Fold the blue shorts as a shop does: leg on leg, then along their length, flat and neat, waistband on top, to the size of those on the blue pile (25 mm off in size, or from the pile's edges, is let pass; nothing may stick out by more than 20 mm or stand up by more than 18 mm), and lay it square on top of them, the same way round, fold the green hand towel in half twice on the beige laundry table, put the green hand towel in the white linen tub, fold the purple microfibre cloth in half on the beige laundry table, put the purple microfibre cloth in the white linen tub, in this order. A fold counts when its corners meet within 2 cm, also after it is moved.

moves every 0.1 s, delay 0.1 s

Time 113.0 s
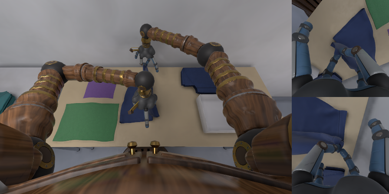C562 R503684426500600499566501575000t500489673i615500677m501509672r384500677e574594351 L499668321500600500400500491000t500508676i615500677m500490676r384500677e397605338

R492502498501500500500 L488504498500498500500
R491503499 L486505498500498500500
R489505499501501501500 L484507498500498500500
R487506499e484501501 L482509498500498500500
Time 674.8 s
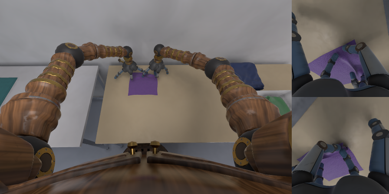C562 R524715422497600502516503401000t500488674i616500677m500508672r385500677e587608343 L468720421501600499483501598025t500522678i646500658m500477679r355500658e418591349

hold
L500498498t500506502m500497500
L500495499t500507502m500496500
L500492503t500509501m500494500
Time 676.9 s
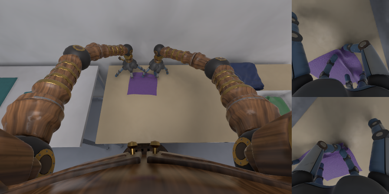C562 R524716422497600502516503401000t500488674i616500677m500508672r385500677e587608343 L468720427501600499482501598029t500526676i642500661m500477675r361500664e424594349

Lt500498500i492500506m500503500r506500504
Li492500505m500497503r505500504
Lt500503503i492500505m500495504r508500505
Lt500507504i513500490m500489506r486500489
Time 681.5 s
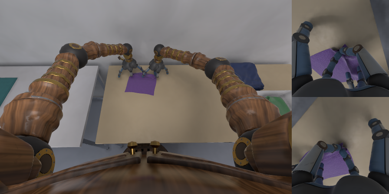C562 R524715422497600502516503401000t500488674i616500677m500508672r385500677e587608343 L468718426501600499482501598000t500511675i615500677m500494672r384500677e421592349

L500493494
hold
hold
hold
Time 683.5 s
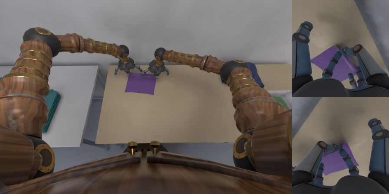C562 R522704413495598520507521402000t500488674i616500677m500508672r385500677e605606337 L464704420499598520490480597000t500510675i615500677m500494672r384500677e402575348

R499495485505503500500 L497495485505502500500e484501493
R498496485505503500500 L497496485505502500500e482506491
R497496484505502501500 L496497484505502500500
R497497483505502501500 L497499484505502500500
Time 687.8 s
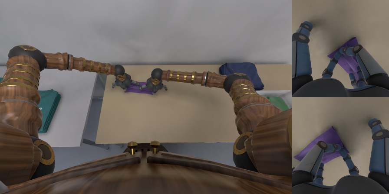C562 R517717383496598520502521402000t500488674i616500677m500508672r385500677e611617327 L458717393502598522496478598000t500511675i617500677m500494673r383500676e383585338

R500500499497500499500t500495503i520500489m500507504r480500489 L500499500497500500500t500509504i518500488m500486506r481500487
R500499500498500499500t500490504i522500487m500514506r481500489 L500498500497500500500t500508502i515500488m500489504r487500490
R500498500498500500500t500490504i519500487m500514506r480500487 L501498499497500500500t500503500m500495501
R501498500497500500500t500492502i513500490m500511504r486500489 L501498499497501501500t500505500m500495500
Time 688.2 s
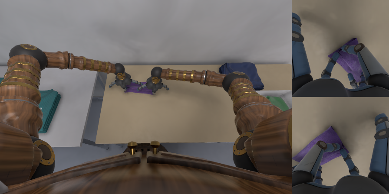C562 R517717383497599516502516401011t500483677i633500668m500514675r368500668e609617328 L458717393502598517496483598020t500520679i641500662m500480679r358500661e384584339

R501498499497500499500 L501498499497500501500t500502500m500498500
R500498499497500499500t500495501m500506501 L500498500497500500500t500505500m500494500
R500499500497500500500t500498500m500503500 L500498500497500500500t500502500m500497500
R500499500497500500500t500495500m500505500 L500498499497500500500t500506500m500494500
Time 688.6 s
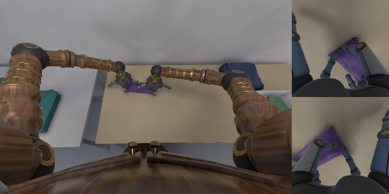C562 R517716383497599512502512401030t500475679i646500658m500525679r355500658e608616330 L458717393501599513496487599029t500524679i646500657m500476679r354500658e386584340

R500499500497500499500t500498500m500502500 L500499499497500500500t500503500m500497500
R500499500497500499500t500495500m500506500 L500500499498500500500t500506500m500494500
R500500499497500500500t500498500m500503500 L500499499498500500500t500502500m500497500
R501500499498500500500t500494500m500506500 L500499499497500501500t500505500m500494500
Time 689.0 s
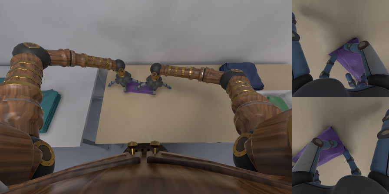C562 R517716383498600507502507400039t500471679i646500657m500529679r354500657e606615331 L458717393501600508496492600040t500530679i646500657m500471678r354500658e387584340

R501499500498500499500t500497500m500502500 L501499499497500501500t500503500m500497500
R501499500497500499500t500494500m500506500 L501499500497500500500t500505500m500494500
R500499500497500500500t500498500m500503500 L500499500497500500500t500503500m500497500
R499499499498500500500t500495500m500506500 L500499499498500500500t500505500m500494500
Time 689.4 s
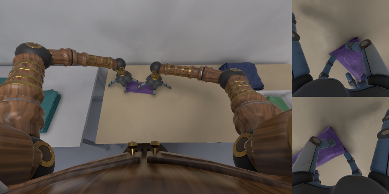C562 R518717383499600503502503400049t500465679i646500657m500534679r354500657e605615332 L458717393500600504496496600050t500535679i646500657m500465678r354500658e388585341

R500500499498500499500t500498500m500503500 L500499499498500500500t500503500m500497500
R501500499498500499500t500494500m500506500 L500499499498500500500t500505500m500494500
R500499500498500500500t500496500
L500499500499500501500
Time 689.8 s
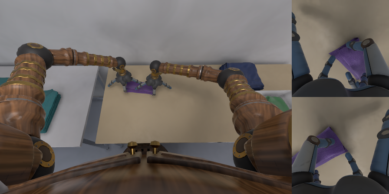C562 R518717383500600499502499400059t500460679i646500657m500540679r354500657e604615333 L458717393501600500496500600060t500540679i646500657m500460678r354500658e390585341

hold
hold
L500499498
R501499498
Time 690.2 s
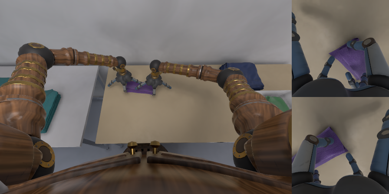C562 R517717383499600498502498400065t500458679i646500657m500543679r354500657e603615333 L458717393500600499496501600066t500542679i646500657m500457679r354500658e390585342

R501500498499500500500 L502499499
R500500497 L504499500499500500500
R500500496498500500500 L505499500498500500500
R501500496497500500500 L506499500497500500500
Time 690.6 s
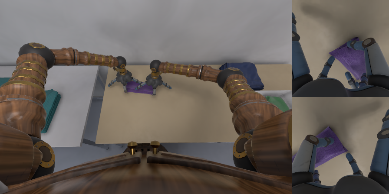C562 R518717383499600497502497400065t500458679i646500657m500543679r354500657e603615333 L459717393500600499496501600066t500542679i646500657m500457679r354500658e391586342

R500500495 L506499500497500500500e511504504
R500500494498500500500 L506500500498500499500e510503504
R500500494497500500500 L505500499498500499500e510505504
R500500494497500500500 L504501498498500500500e508507502
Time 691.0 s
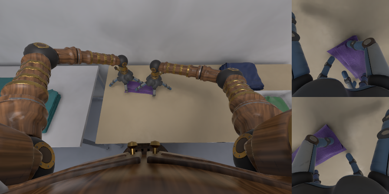C562 R518717381499600494502494400065t500458679i646500657m500543679r354500657e603615333 L461717393500600494496506600066t500542679i646500657m500457679r354500658e394586343

R500501494 L504502497498500500500
R501501494499500499500 L504502497498500500500
hold
R500499498499500500500 L500500499
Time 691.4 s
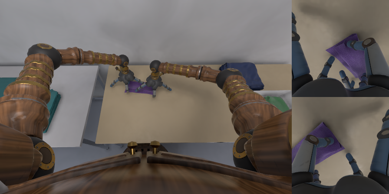C562 R518718379500600490502490400065t500458679i646500657m500543679r354500657e602616333 L463718392500600491496509600066t500542679i646500657m500457679r354500658e396588344

hold
L500499499
L500499498
R499499497 L500499496
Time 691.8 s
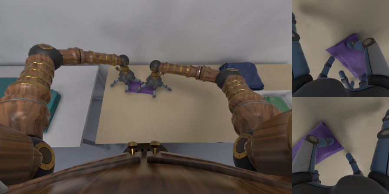C562 R518718378500599489502489401065t500457679i646500657m500543679r354500657e602616333 L463718392500600491496509600066t500542679i646500657m500457679r354500658e396588344

R499499494 L499499493
R499499492 L498499491
R499499492 L498499490
R499500492 L499499489
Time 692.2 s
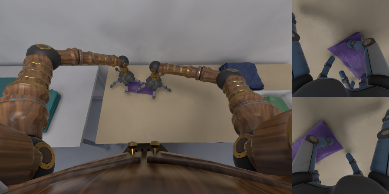C562 R517718376500599489502489401065t500457679i646500657m500543679r354500657e603616332 L462718390500600491496509600066t500542679i646500657m500457679r354500658e395588343

R499500491 L499499490
R499499491 L499499490
R499499491 L499499489
R499500491 L499500489e499499500
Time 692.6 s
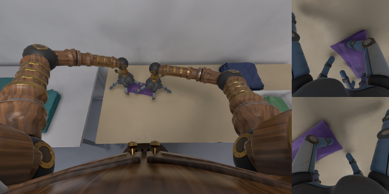C562 R517718373500599490502490401065t500457679i646500657m500543679r354500657e604617331 L462718386500600491496509600066t500542679i646500657m500457679r354500658e392587342

R499500491 L499500490
R499499493 L499499491
R499499494 L499499492
R499499495 L499499495
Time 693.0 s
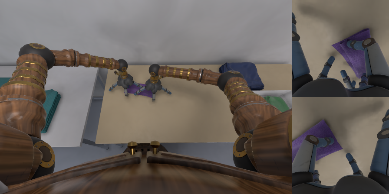C562 R516718370500599490502490401065t500457679i646500657m500543679r354500657e605618330 L461718382500600491496509600066t500542679i646500657m500457679r354500658e390586342

hold
L500499499
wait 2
R501498499 L500499498
R501497499 L500499496
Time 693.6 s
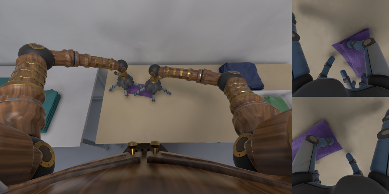C562 R516717369500599489502489401065t500457679i646500657m500543679r354500657e605618330 L461718381500600491496509600066t500542679i646500657m500457679r354500658e390586341

R500498497 L499499494
R499499494 L499499493
R499499492 L499499492
R499499491 L499499491
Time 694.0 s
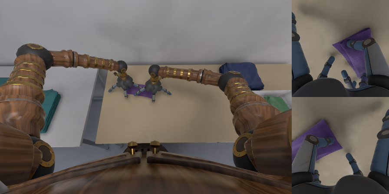C562 R516717368500599489502489401065t500457679i646500657m500543679r354500657e605618330 L461718379500600491496509600066t500542679i646500657m500457679r354500658e389586341

R499499490e500499500 L499499491
R499500490e500498500 L499499492
R499500492 L499499492
R499499492 L500499493
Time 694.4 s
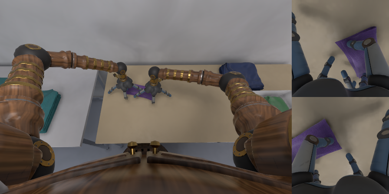C562 R515718364500599490502490401065t500457679i646500657m500543679r354500657e606618329 L460718375500600491496509600066t500542679i646500657m500457679r354500658e387586340

L500499496
hold
hold
R500498499
R500497499 L500500498
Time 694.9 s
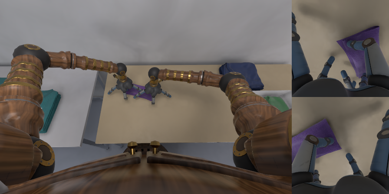C562 R515717363500599489502489401065t500457679i646500657m500543679r354500657e607618329 L460718374500600491496509600066t500542679i646500657m500457679r354500658e386585340

R500496499
R500495498 L500499496
R500495497 L499499494
R499497495 L499499493
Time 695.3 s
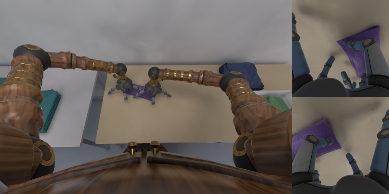C562 R515716362500599489502489401065t500457679i646500657m500543679r354500657e607618329 L460718374500600491496509600066t500542679i646500657m500457679r354500658e386585340

R498498492 L499499492
R497499491 L499499492e501500501
R498500492 L499499492e502498502
R498500493 L500499491
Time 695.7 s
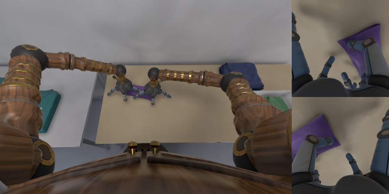C562 R514715360500599490502490401065t500457679i646500657m500543679r354500657e607618329 L459718371500600491496509600066t500542679i646500657m500457679r354500658e385585339

R498500494 L500500492
R499500494 L500500493
R500500496 L500499495
hold
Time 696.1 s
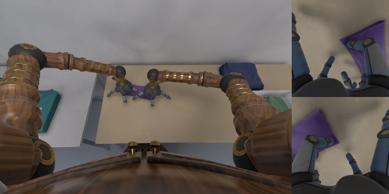C562 R513715357500599489502489401065t500457679i646500657m500543679r354500657e607619328 L459718368500600491496509600066t500542679i646500657m500457679r354500658e384584339

hold
hold
R500500499
R500501498 L500499498
R500501496 L500499496
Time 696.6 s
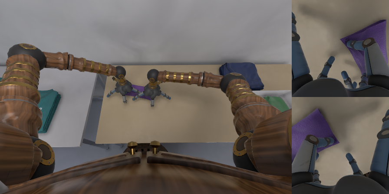C562 R513716357500599489502489401065t500457679i646500657m500543679r354500657e607619328 L459718367500600491496509600066t500542679i646500657m500457679r354500658e384584339

R500501494 L499499494
R499500492 L499499493
R499499492 L499499493
R499499492 L500499493
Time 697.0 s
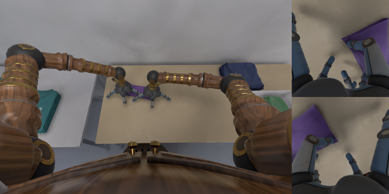C562 R513716355500599489502489401065t500457679i646500657m500543679r354500657e607620328 L459718365500600491496509600066t500542679i646500657m500457679r354500658e383584338

R499499491 L500499492
R499500491 L499499492
R499500491 L499499493
R499499491 L499499493
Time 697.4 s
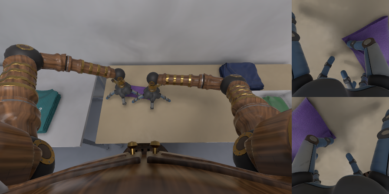C562 R512716352500599489502490401065t500457679i646500657m500543679r354500657e608620327 L458718362500600491496509600066t500542679i646500657m500457679r354500658e382584338

R499499492 L499499493
R500499494 L500499494
R500500495 L500499495
hold
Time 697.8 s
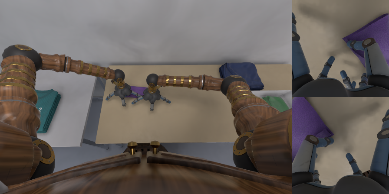C562 R512716349500599490502490401065t500457679i646500657m500543679r354500657e608621326 L458717360500600491496509600066t500542679i646500657m500457679r354500658e381583337

R500499498
hold
hold
hold
R500497497 L500499495
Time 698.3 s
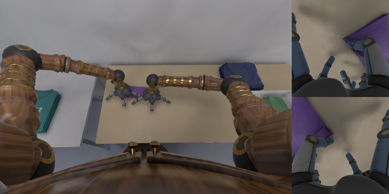C562 R512716348500599489502489401065t500457679i646500657m500543679r354500657e609621326 L458717360500600491496509600066t500542679i646500657m500457679r354500658e380583337

R500495495 L500498492
R500492495 L499495492
R500490497 L499492493
R500490500 L500490496
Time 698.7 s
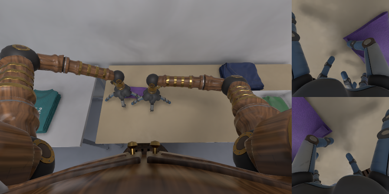C562 R511714347500599490502490401065t500457679i646500657m500543679r354500657e609620326 L457716357500600491496509600066t500542679i646500657m500457679r354500658e379583336

R500491503 L500490499
R501492506 L501489503
R501492509 L501489506e503491504
R501494510 L501491509
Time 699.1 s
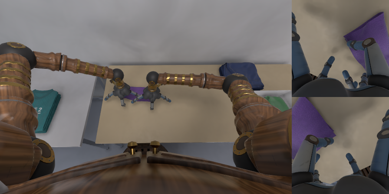C562 R512710349500599489502489401065t500457679i646500657m500543679r354500657e610619327 L458712358500600491496509600066t500542679i646500657m500457679r354500658e378580336

R501497510 L501494510
R501499509 L501497510
R501499509 L500499510
R501500510 L501500509
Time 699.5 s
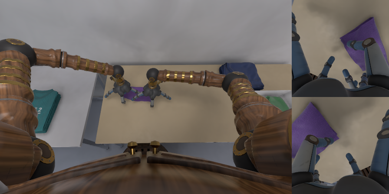C562 R512709354500599489502489401065t500457679i646500657m500543679r354500657e609617328 L458710363500600491496509599066t500542679i646500657m500457679r354500658e379578337

R501500510 L501499510
R501500510 L501499510
R501500509 L501499510
R502500509 L501499510
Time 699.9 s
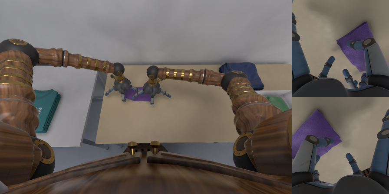C562 R512709359500599489502489401065t500457679i646500657m500543679r354500657e608616330 L458710367500600490496510599066t500542679i646500657m500457679r354500658e381578338

R502500509 L502499510
R501501509 L502500509
R501501508 L501499508
L501499504
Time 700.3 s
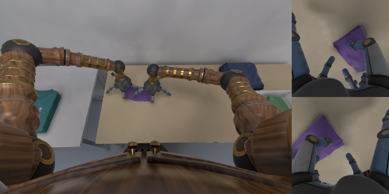C562 R513710363500599489502489401065t500457679i646500657m500543679r354500657e607616330 L459710372500600491496510599066t500542679i646500657m500457679r354500658e382579339

Le505500503
R500499499 L500499499
hold
hold
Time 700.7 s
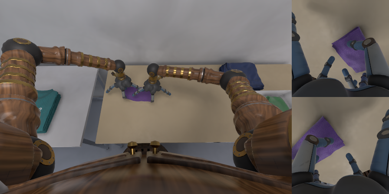C562 R513710364500599489502489401065t500457679i646500657m500543679r354500657e606616331 L459710373500600491496509599066t500542679i646500657m500457679r354500658e383579340

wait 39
R500500502501500500500t500499500m500501500 L498498501
R500501505502501500500t500497500m500502500 L495497502
R500501506502502500500m500502500 L492496503501500500500
R500502506503502500500t500498500m500502500 L492496504
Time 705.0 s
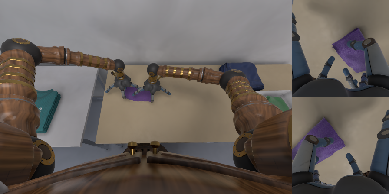C562 R513710365500600491501491400067t500456679i646500657m500544679r354500657e606616331 L458709373500600491496509600066t500542679i646500657m500457679r354500658e383578339

R500503505503502500500t500498500m500502500 L492495504
R500504504503503500500t500498500m500503500 L491495504501500500500
R500505504503503500500t500498500 L491495504
R500505503503502500500t500498500m500503500 L491495504
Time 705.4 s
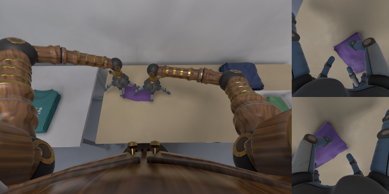C562 R513712368500600495497495400073t500453679i646500657m500546679r354500657e606617330 L454708376500600492496508600066t500542679i646500657m500457679r354500658e380577338

R499506502503502500500t500498500 L491495505501500500500
R500506502503502500500t500498500m500502500 L492495505
R500506500502502500500t500498500m500502500 L492495504
R501506500502502500500e498501500 L492496504e500496501
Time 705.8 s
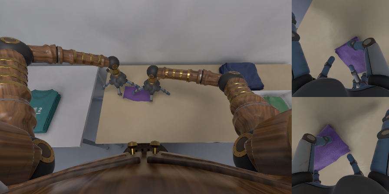C562 R513714370500600499494499400078t500451679i646500657m500549679r354500657e605618330 L450706378501600493497507600066t500542679i646500657m500457679r354500658e377576337

R501507499502501500500 L493496504501500501500e501497501
R501506499 L494496503e500500500
R500503499 Le500501500
R500500499 L499498500
